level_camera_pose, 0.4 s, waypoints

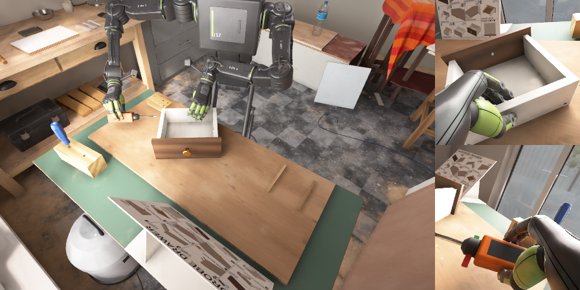R -413 707 803, 28 81 -52, -8 -52 -85, 35, tips 8 20 124, 23 69 125, 5 71 125, -10 43 56, -22 42 51. L -106 691 821, -42 90 -6, -2 6 100, 8, tips 15 -37 123, 25 -61 126, 3 -60 126, -12 -83 122, -30 -85 110. Base. Camera 1594, 1 74 67, 100 -1 0
R397677451528581448492448415035t500500500i500500500m500500500r500500500l500500500 L473673455458590494498506600008t500500500i500500500m500500500r500500500l500500500 B500500500

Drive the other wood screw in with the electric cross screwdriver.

R396674450527581448493447415020t510548479i498479493m500477491l501500500 L474673455458590494498506600000t501489495i499507498m501504499l500499500
